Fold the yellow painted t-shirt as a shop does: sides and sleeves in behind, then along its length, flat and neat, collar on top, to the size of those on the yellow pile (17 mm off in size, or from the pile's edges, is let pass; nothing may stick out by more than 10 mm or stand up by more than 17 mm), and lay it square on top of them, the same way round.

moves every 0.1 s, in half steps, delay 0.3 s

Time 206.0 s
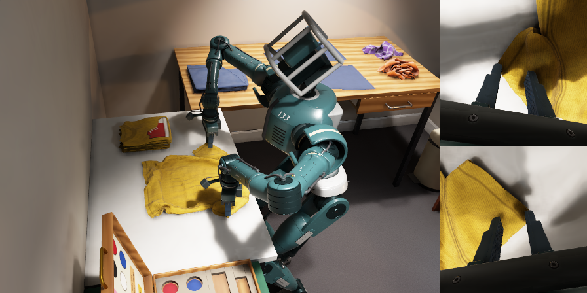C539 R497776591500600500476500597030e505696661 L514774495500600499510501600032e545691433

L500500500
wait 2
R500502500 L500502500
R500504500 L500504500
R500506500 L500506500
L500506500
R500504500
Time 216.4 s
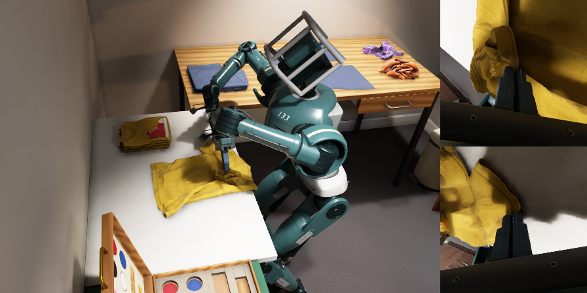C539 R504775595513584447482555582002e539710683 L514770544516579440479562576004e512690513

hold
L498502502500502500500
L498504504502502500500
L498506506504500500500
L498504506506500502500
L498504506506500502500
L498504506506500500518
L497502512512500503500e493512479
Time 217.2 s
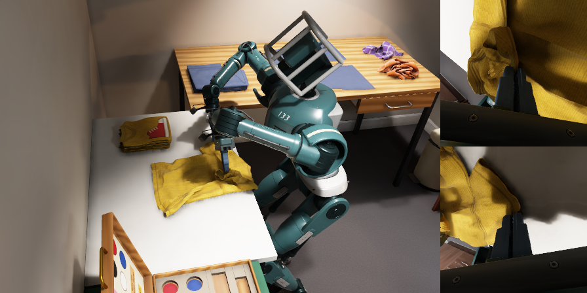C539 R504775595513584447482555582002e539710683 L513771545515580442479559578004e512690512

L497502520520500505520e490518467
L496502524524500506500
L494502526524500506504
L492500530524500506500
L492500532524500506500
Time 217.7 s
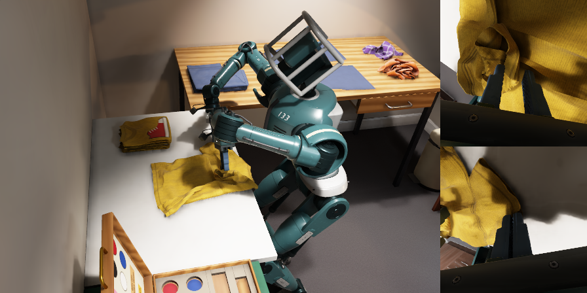C539 R504775595513584447482555582002e539710683 L512772549512588454477547585027e511693507

L492500533524500506500
L490498535524500506500
L488490529522500506500
L490482521518500503503
L487468515514500503500
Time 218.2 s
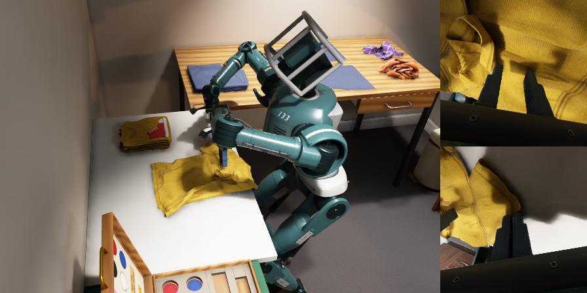C539 R504775595513584447482555582002e539710683 L510771558506596474475526593029e510693502

L483458509510500503504e505476484
L482458501508500503500
L480466493
L477470482504500500500
L474472474504500500503
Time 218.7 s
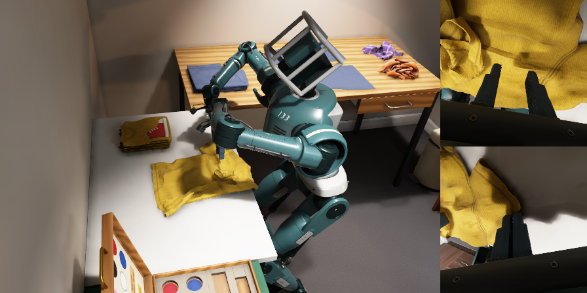C539 R504775595513584447482555582002e539710683 L506763561503599486474514596033e511689497

L472474468
L471476462502500500500
L467476456
L465480453502500500503e511488459
L467486454
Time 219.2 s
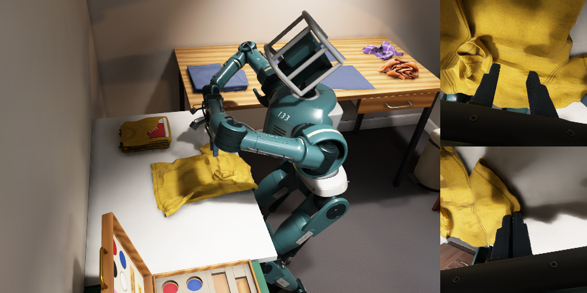C539 R504775595513584447482555582002e539710683 L499755554503599489474511596036e512686488

L467490454502500500500
L469494456
L471498456502500500500
L473500456502498502500
L473502454504498502503
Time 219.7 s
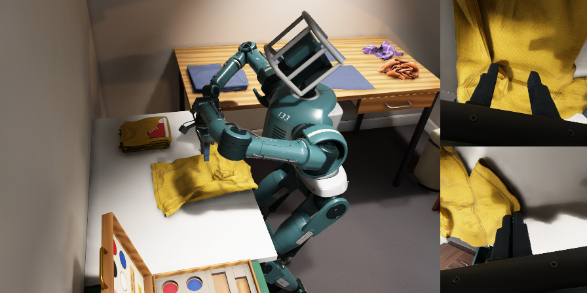C539 R504775595513584447482555582002e539710683 L490752540503600492475509596039e515685477

L473502454504498500500
L473500452502498500500
L475500452502496502500e514500467
L475500450502496502500e516500465
L475500450504496500500e514502469
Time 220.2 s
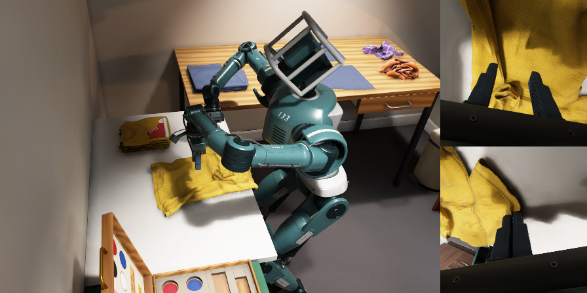C539 R504775595513584447482555582002e539710683 L483752529502600494473506596042e517688468

L475500452504496500503
L477500454502494500500
L477500454502494500500
L477500454502494502500
L477500456502494502500
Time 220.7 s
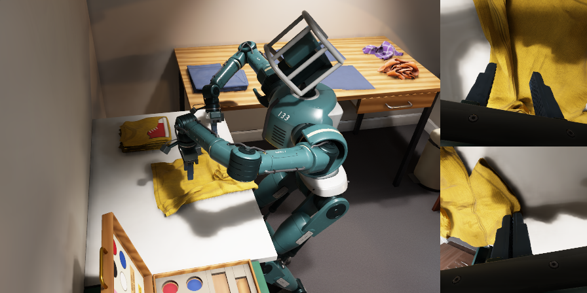C539 R504775595513584447482555582002e539710683 L477752516501600497469503595045e521689459

L479500458502494500500
L479500460502496500500
L479500462500494500500
L480500467500494500500
L480500469500494500500
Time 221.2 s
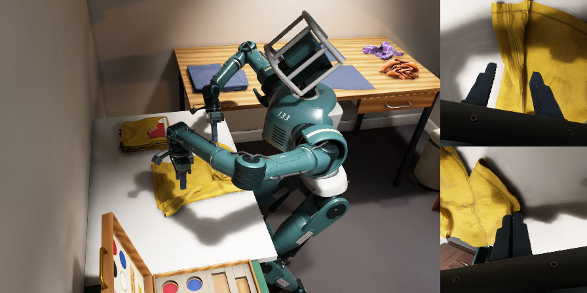C539 R504775595513584447482555582002e539710683 L471752505500600499464501593045e524691454

L480500471500494500500
L482506473500494500500
L484510475500494502500e502498498
L484516477500492502500e500500500
L485520481500492500500e498510500
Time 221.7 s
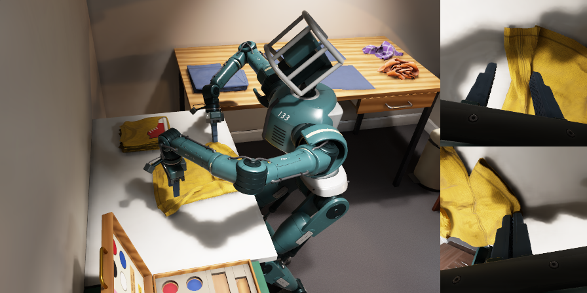C539 R504775595513584447482555582002e539710683 L465752496501600500459501591045e525693452

L487524483500492500500
L487522483500492500500
L493514489
hold
hold
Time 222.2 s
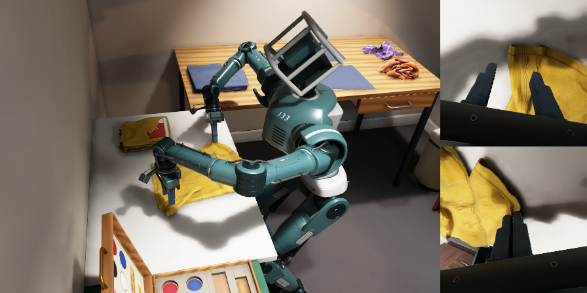C539 R504775595513584447482555582002e539710683 L461757491500600500452500588045e524695452

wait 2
L498504502500498502506
L498510506500494502510
L497516510500492500500
L497520514498492500505
L497524514498490500500
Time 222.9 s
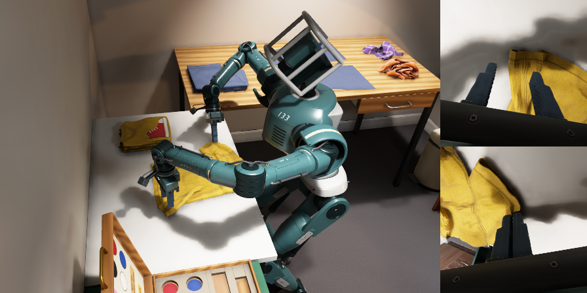C539 R504775595513584447482555582002e539710683 L461759491500600500451500587052e524696452

L497526514500490500505
L497528510500492500500
L497530508500492500505
L499530508
L500530506500496502500
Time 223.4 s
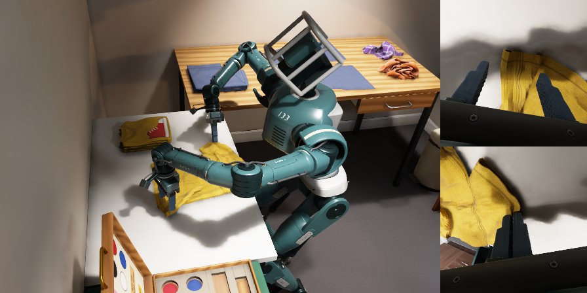C539 R504775595513584447482555582002e539710683 L460764494500600499443500582066e522699455

L500528504e498508502
L500526502500498500500e498504504
L500520502
L500514500500500500492
L498506500
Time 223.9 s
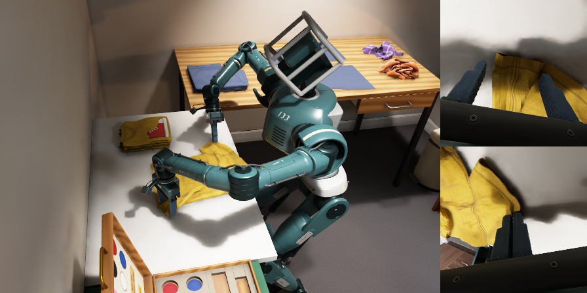C539 R504775595513584447482555582002e539710683 L460773496500600499440500580071e520702456

L498504502500500500484
L498502504
L498500504500500500490
L498498506500500500490
L498500506500500500492
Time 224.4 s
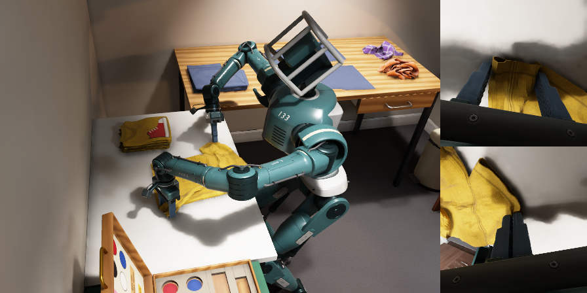C539 R504775595513584447482555582002e539710683 L459775496500600499440500580055e520703457

L496500504
L496500504500500500490
L498498504500500500492
L498496504500500500490
L496494504
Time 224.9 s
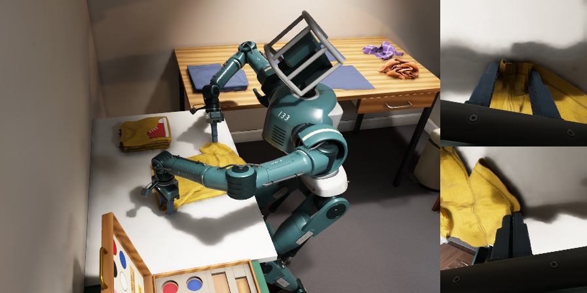C539 R504775595513584447482555582002e539710683 L459775497500600499440500580035e519703458

L496496504500500500490
L498496504
L498496504500500500492
L498496504
L498496504500500500495
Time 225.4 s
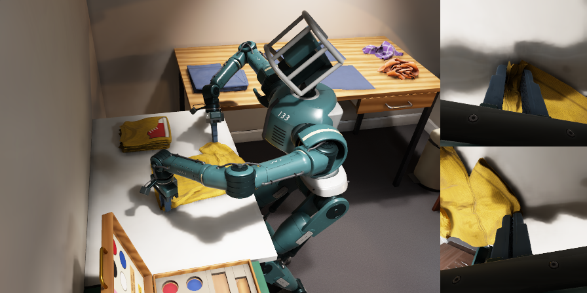C539 R504775595513584447482555582002e539710683 L458774498500600499440500580015e519703459

L498496504
hold
L498500502
hold
hold
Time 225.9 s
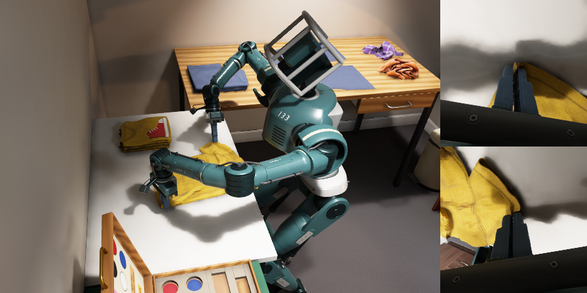C539 R504775595513584447482555582002e539710683 L457773499500600499440500580004e518702460

hold
L500496498496504498500
L498492498492508497500
L496490500486510495500
L494488500480512495500
L494488502476516492500
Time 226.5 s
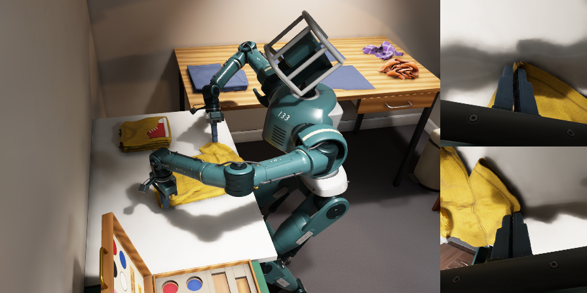C539 R504775595513584447482555582002e539710683 L457773499501600498441502581004e517702461

L494488502475518490500
L492494503471516488500
L490496505469516488500
L489498509467516488500
L489498509467514486500
